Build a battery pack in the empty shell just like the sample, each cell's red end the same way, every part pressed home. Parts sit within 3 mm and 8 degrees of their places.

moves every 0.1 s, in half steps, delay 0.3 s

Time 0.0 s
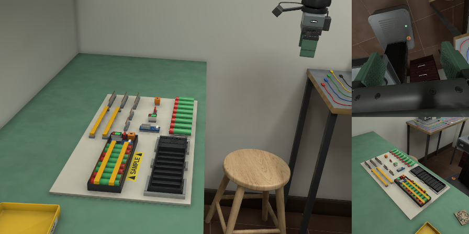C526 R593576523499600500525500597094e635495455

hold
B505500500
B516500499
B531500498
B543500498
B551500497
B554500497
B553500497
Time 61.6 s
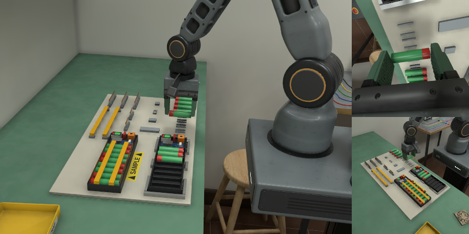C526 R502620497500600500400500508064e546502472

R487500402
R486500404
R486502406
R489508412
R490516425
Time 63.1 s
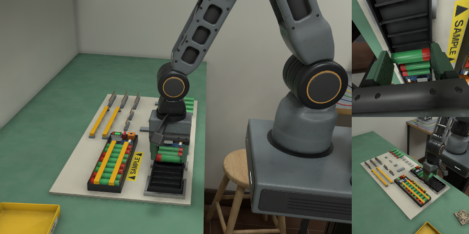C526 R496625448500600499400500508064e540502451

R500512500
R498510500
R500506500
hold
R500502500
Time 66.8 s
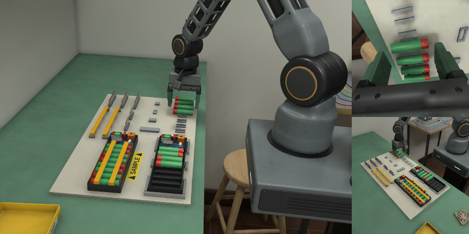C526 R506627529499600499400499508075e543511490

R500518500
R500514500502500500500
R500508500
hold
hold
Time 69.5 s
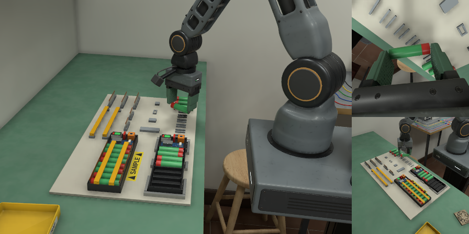C526 R503619508499600501431499572064e546503477

R492500429498582500500
R491500431498582500500
R491500431498580502500
R491500431500580502500
R491500431500582500500
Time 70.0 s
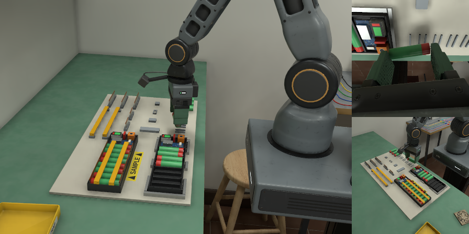C526 R501619488500600501502499600064e546501468

R490500429498582502500
R490500429498580502500
R490500425498580500500
R491502421498582500500
R490502418498582502500
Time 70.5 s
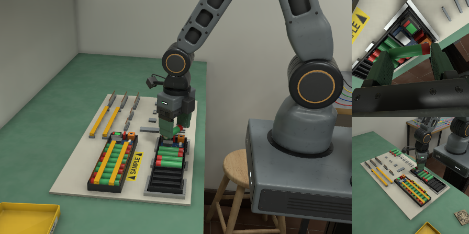C526 R498619469500600501572500570064e546500460

R488506416498576502500
R490512418498568502500
R493522444498546500500
R495526473498524500500
R498518491
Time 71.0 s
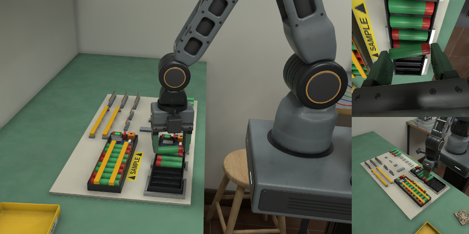C526 R496621446500600500600500503064e543501451

R498506498
hold
hold
hold
R500506500
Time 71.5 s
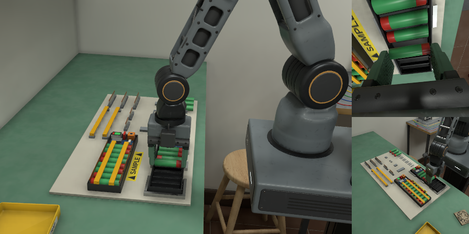C526 R495625442500600499600500493064e540503449

R500512498500502500500
R500514498
R500512500
R500510500
R500510500
hold
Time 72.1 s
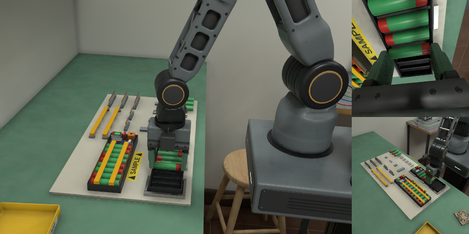C526 R495627442500600499600500492064e537504448

R500504500
hold
hold
hold
R500500500500500500510
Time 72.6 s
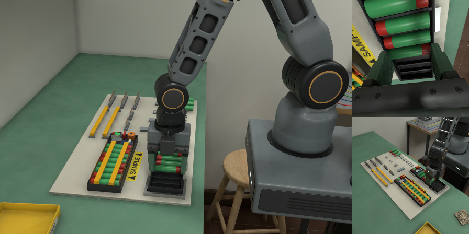C526 R495629442500600499600500492064e536505448

R500500500500500500506
hold
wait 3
R501490504
R500472508
R504464529500500500505
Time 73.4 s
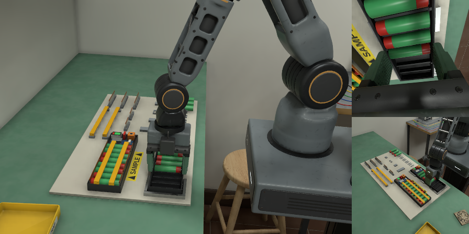C526 R495629442500600499600500492070e536505448

R508470563
R511482588
R511492600
R512498606502500498500
R513502609
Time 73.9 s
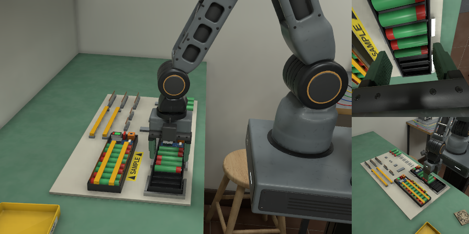C526 R496623449500600499600500492074e542501452

R514502607
R512500606
R511500608
R511502608
R511502608
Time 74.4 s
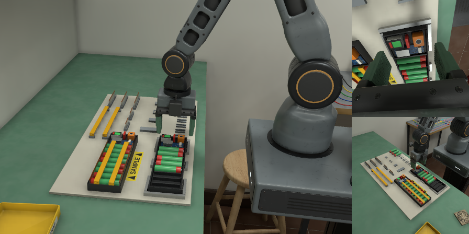C526 R500622481500600499600500492075e544501467

R511500608
R511500608
R511502608
R512506604
R512510596
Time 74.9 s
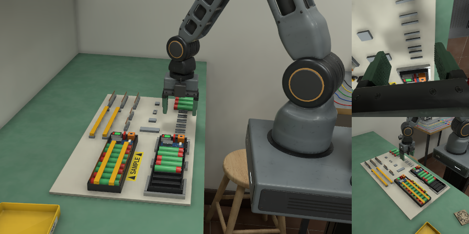C526 R503621511500600499600500492075e544505481

R508518575502500500500
R504526542
R501524516
hold
hold
